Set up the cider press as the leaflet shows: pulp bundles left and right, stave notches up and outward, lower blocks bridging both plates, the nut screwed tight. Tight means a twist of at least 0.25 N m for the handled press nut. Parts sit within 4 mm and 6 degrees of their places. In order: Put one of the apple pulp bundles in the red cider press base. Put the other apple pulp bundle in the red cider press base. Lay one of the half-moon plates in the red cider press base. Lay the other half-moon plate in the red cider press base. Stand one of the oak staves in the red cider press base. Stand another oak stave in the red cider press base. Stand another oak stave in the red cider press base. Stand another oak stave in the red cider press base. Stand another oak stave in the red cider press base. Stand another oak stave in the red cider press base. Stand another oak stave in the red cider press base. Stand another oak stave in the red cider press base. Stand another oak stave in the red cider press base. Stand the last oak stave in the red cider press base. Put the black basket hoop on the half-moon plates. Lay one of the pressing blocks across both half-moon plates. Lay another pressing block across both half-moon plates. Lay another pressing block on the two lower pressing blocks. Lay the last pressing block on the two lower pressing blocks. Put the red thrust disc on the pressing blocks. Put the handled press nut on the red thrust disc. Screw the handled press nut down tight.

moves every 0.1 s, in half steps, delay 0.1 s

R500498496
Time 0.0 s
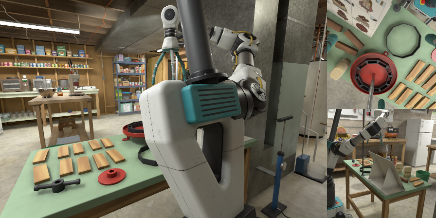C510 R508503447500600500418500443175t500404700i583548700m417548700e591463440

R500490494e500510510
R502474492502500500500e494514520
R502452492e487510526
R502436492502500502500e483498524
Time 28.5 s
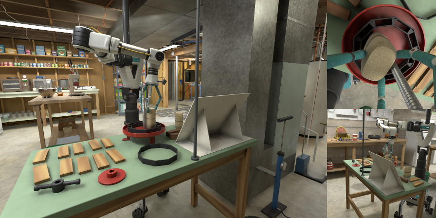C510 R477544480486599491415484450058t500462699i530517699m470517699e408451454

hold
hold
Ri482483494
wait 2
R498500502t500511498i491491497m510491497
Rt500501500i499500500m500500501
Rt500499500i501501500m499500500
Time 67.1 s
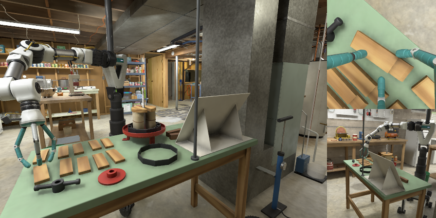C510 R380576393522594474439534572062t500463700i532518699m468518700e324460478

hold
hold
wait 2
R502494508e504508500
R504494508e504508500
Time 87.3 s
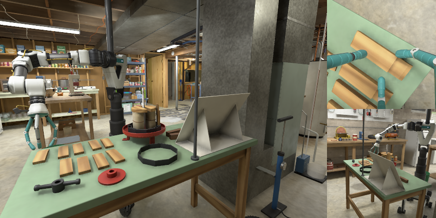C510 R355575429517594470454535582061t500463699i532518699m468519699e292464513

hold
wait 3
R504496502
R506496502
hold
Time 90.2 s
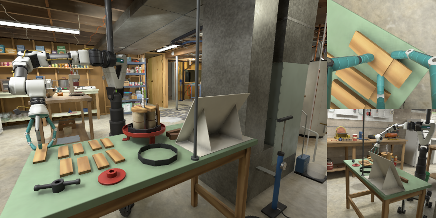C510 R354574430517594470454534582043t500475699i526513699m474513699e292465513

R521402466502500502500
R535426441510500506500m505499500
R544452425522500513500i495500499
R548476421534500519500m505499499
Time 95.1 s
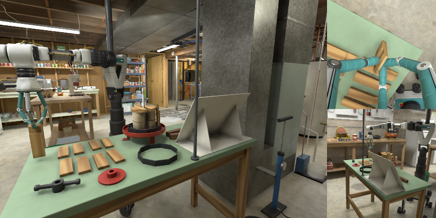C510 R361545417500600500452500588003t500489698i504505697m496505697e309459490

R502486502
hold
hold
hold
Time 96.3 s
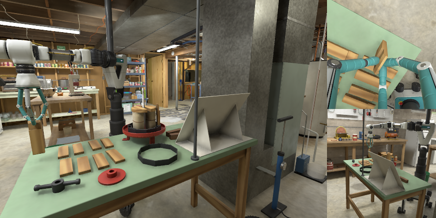C510 R362542417500600500451500587003t500489698i504505697m496505697e309458490

R613474525504484502500
R639468529504482500500e567504444
R653466534504478500500e579506442
R657464534504478500500
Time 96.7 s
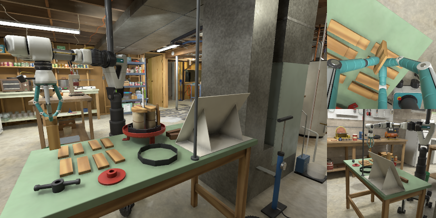C510 R381539421499600502444498583003t500490698i504505697m496505697e316458484

R659464536506478500500
R657464538506478500500
R657464540506478498500
R657464540504478498500
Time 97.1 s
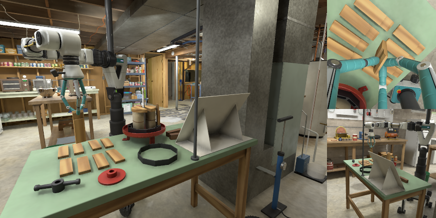C510 R407533426498600505434495575003t500490698i504505697m496505697e331458474

R657466542504478498500
R657466542504478498500e627488459
R657468546506478498500e631490469
R655468546504478498500e635488475
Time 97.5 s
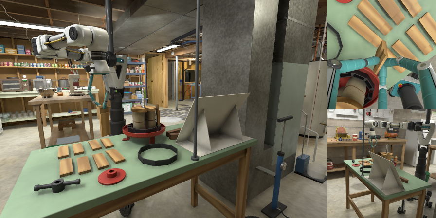C510 R433528433498600508425493565003t500490698i504505697m496505697e351458466

R655472550504478498500e638492483
R653476552504478498500
R653478556504478498500
R653482562504478498500
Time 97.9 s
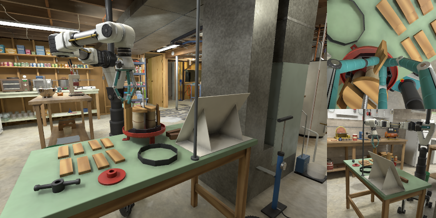C510 R459524441497599511417492555003t500490698i504505697m496505697e374456463

R651486566504478498500
R646492569504480496500
R636496571504482496500
R608502569502486496500
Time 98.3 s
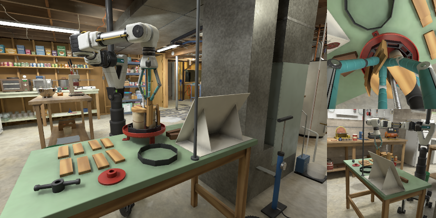C510 R484522451497599513411491544003t500490698i504505697m496505697e398455466

R571506564502490498500
R521510551
R481512540
R463510527i480485490m519485490
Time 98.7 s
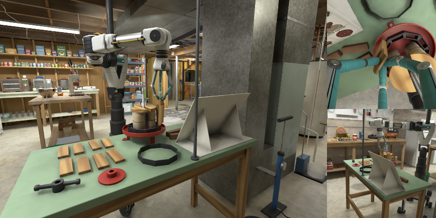C510 R496524461496599514408491539003t500490698i504505697m496505697e411456470

R464506519
R478502511
R490500508
hold
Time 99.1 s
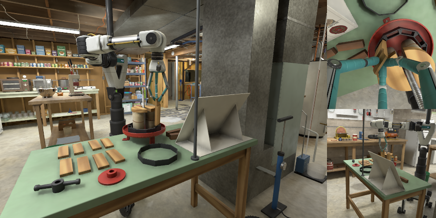C510 R491526463497599514408492539003t500489698i504505698m496505697e404457467

hold
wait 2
R500498504502498502500
R502502502
R502506502
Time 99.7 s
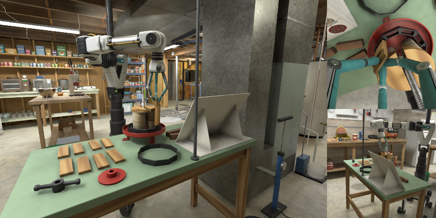C510 R490526464497599515408491538003t500489698i504505698m496505697e404457467

R502510502
R502506502
R504504500
R504502500
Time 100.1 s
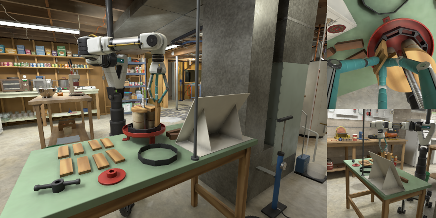C510 R491528464496599516408490538003t500489698i504505698m496505697e406458468

R502504500
R494504498498500498500
R486502496496500496500
R482502504492500494500
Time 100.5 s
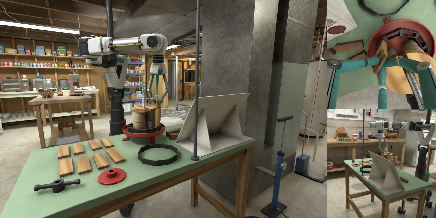C510 R491529463496599515408491538003t500489698i504505698m496505697e406458468

R484504516488500492500
R487508532482500492500
R489512540478500491500e466492491
R493514540480500496500
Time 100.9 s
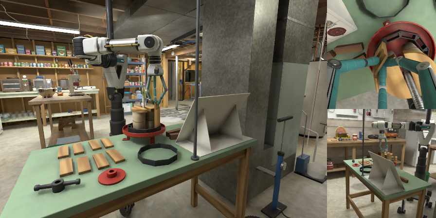C510 R489530465501600508408497538003t500489698i504505698m496505697e400458466

R495514532486500498500
R500510520
hold
hold
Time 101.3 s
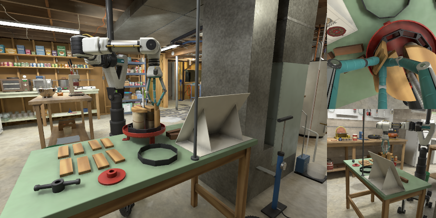C510 R489533469502600500408502539003t500489698i504505698m496505697e398457466

hold
R498502504
R498506502t500515495i485489493m515489493
R498506502498500500500t500505498i495496498m505496498
Rt500499500i501500500m499500500
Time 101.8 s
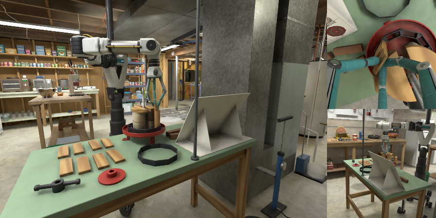C510 R488534469502600500408502538003t500489698i504505698m496505697e398458466

Rt500499500i501501500m499500500
Rt500499500i501501500m499501500
Rt500499500i502501500m498501500
Rt500497500i503501500m497501500
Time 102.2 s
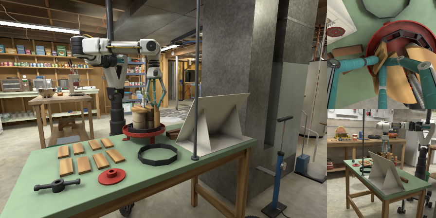C510 R488534468502600499408502538008t500487699i506507698m494506698e398458466

hold
Ri505502501m496501501
Ri505501501m495501501
Rt500499500i505501501m495501501
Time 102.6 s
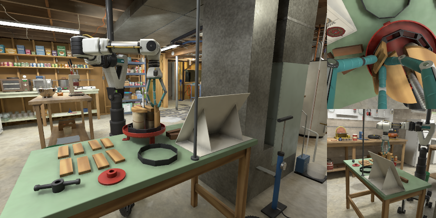C510 R488534468502600499408502538014t500484699i509508698m491508698e398458466

R500498504
Ri502500500
R502490502
R504478500t500497500i504502500m496502500
R508458492t500493500i507504500m493504500
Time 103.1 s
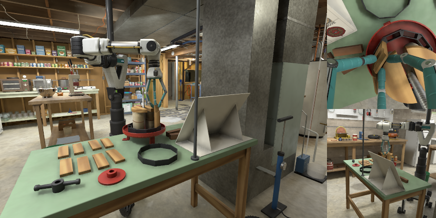C510 R489534469502600499408502538021t500483699i514509699m486508699e398458466

R508446480t500497500i503501500m497502500
R491446458498506498500t500494500i505503500m495503500
R465460437494510498500t500490500i508505500m491505500
R432488420492518496500t500488500i511506500m489506500
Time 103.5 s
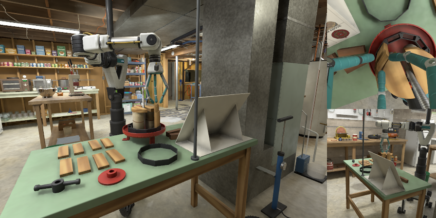C510 R490527465502600499408503539033t500477699i520511699m481512699e399455466

R408514412488524496500
R394544412488528494500
R392562415486530494500
R392576423486530492500e392518497
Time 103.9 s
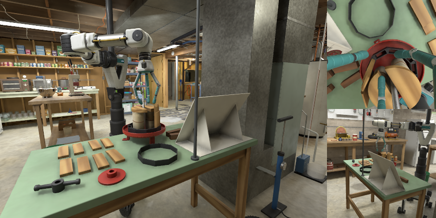C510 R477528451505600493413507550057t500465699i530517699m470518699e385456463

R394584431486530492500
R395594440486530490500
R399602448488528490500
R405612458488528490500
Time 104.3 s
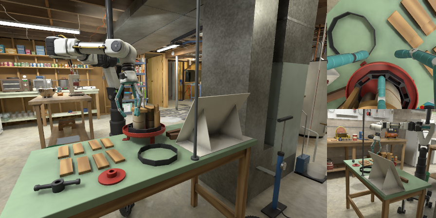C510 R460542437508599485424516563057t500465699i531517699m470518699e367459463

R413618466488528490500
R427620474488526490500
R438614481490522490500
R456592489492516492500
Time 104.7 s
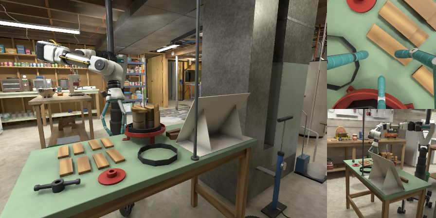C510 R445561430510597477436524573057t500465699i531517699m470518699e355463466

R472564495494510494500
R488534500
R494514502
R498502502500502500500
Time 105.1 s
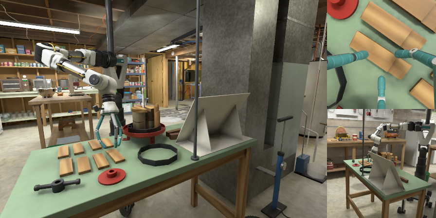C510 R439575428512595473443529577057t500465699i531517699m470518699e352466466

hold
hold
hold
R500508504
R502520504
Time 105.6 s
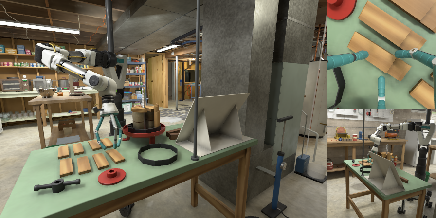C510 R439575427512595473443529577057t500465699i531517699m470518699e353466466

R502532504
R502532504
R500522504
Rt500502500i498499500m502499500
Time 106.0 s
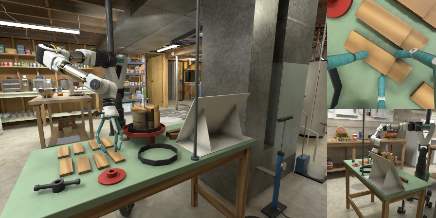C510 R440580428512596473443529577057t500465699i531517699m470518699e355467466

Rt500504500i496498500m504498500
Rt500504500i496498500
Rt500504500i496498500m503498500
Rt500499500i499500500m500500501
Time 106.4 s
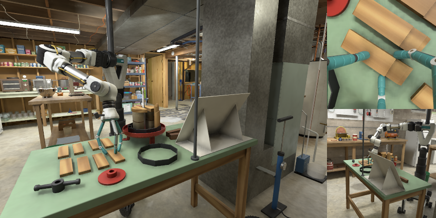C510 R439581428512595473443529577050t500469699i528516699m473516699e355468466

Rt500503499i495497499m505497499
Rt500504499i493496498m507496498
Rt500505499
Rt500503500i493497499
Rm506498499
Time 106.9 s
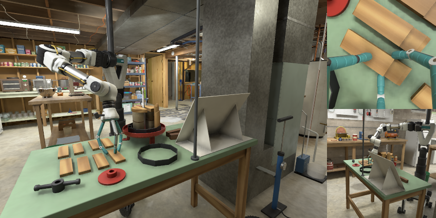C510 R439581428512595473443529577043t500474698i526513699m474513699e355468466

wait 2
R498494504
R494476506502500496500
R490454510504500492500
R486422512504500490500
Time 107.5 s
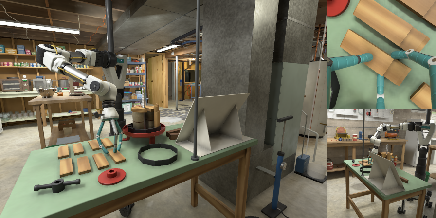C510 R439580428513596473444529577042t500475698i525512699m474512699e354467466

R488402512502498490500
R504394494498498492500
R523402471
R539426447506500502500e538488487
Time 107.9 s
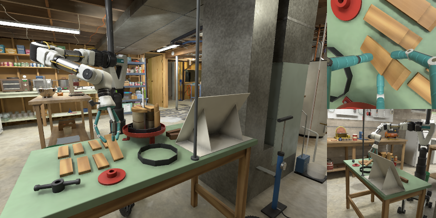C510 R439565428518595474445532577042t500475698i525512699m474512699e345463468

R550452433516500510500e581500478
R552476429528500521500e621508473
R548492435535500527500e655518474
R539500449535500527500
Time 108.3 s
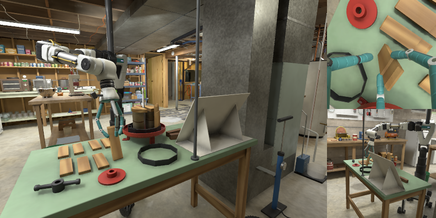C510 R446558418511598484443520580042t500475698i525512699m474512699e355463465

R531498463530500521500
R516500480
R506500492
R500500500500500502500
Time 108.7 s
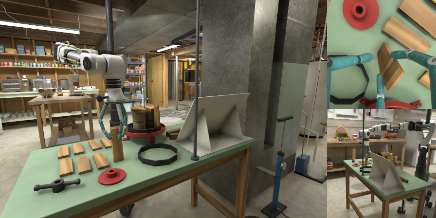C510 R450558412500600500442500581041t500475698i525512699m474512699e377465463

hold
hold
hold
R508502488500502500500t500501500i492498499m508498499
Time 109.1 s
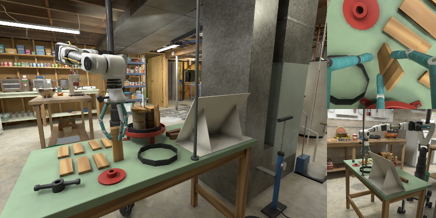C510 R450558412500600500442500581041t500475698i525512699m474512699e379465463

R519504474t500502499i492498498
R527506463
R529504461t500497501i498503500m502502501
R521502472i497504501m502503501
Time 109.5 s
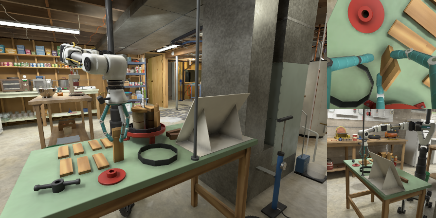C510 R453559408500600501442499582039t500477697i525511699m475512699e385467464

R512498484t500493502i501506501m499505501
R504498496t500489501i506508500m494507500
Rt500489500i509508499m491508499
Ri507504500m493504500
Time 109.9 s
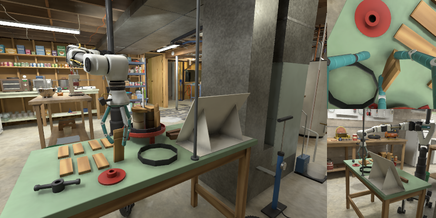C510 R456560404500600501442499582057t500466700i529519700m471519700e392468465

R498490506t500505500i497496500m503496500
R490482516t500511500i491493500m509493500
R481470528t500498500i490493500m510493500
R473462537498502500500t500505499i493496499m507496499
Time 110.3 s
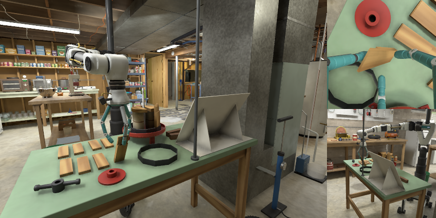C510 R455558405500600500442500582050t500470700i527516700m473516700e391468465

R469456545t500503500i499499500m501499500
R471458545t500505500i499499500m500499500
R473462539t500501500i497498500m504498500
R481474528t500508498i487492497m513493497
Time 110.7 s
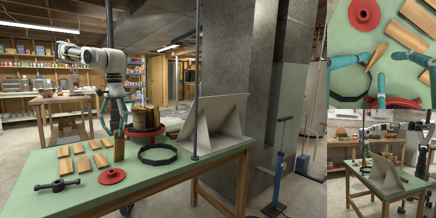C510 R451552411500600499443501582043t500471699i524514699m476513700e379464463

Rt500502500i498499500m502499500
Ri504502501m495503501
Rt500499502i501501502m499500502
Rt500507500i492496500m508495500
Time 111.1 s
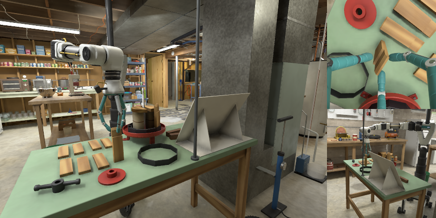C510 R449550413500600499443500582037t500474699i521512699m479512699e375462463

Rt500512500i490494500m511494500
Rt500513500i491494500m505497500
Rt500510500i496497500m504498500
Ri497498500m504498500
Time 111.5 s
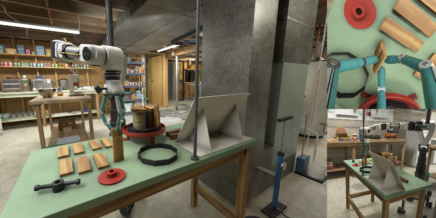C510 R449550414500600500443500582012t500487700i510506700m489507700e375462463

Rt500506497i491494496m509494496
Rt500512494i483489492m517489492
Rt500518492i478485489m520486490
Rt500520491i482486490m517487491
